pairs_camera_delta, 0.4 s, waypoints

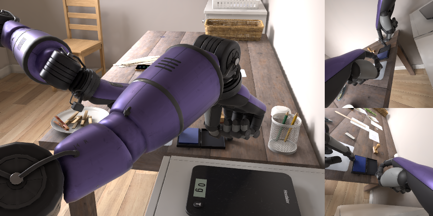R 166 123 959, -5 94 35, 58 -26 77, 0, tips 58 137 166, 50 192 212, 9 70 112, -17 66 102, -39 66 96. L -64 102 1071, 21 84 50, -88 38 -27, 0, tips 57 -137 166, 50 -194 211, 10 -71 112, -17 -66 103, -38 -66 95. Camera 551, -1 -90 -43

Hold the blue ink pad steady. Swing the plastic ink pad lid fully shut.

R: position x=-9 y=+2 z=+2 rotation rx=-0.1 ry=-0.1 rz=+0.0 thumb thumb_x=+0 thumb_y=+0 thumb_z=+0 index index_x=+0 index_y=+0 index_z=+0 middle middle_x=+0 middle_y=+0 middle_z=+0 ring ring_x=+0 ring_y=+0 ring_z=+0 little little_x=+1 little_y=+1 little_z=+1 | L: position x=+0 y=+4 z=+2 rotation rx=+0.0 ry=-0.2 rz=+0.4 thumb thumb_x=+0 thumb_y=+0 thumb_z=+0 index index_x=+0 index_y=+3 index_z=+1 middle middle_x=+0 middle_y=+0 middle_z=+0 ring ring_x=+0 ring_y=+0 ring_z=+0 little little_x=+0 little_y=+0 little_z=+0
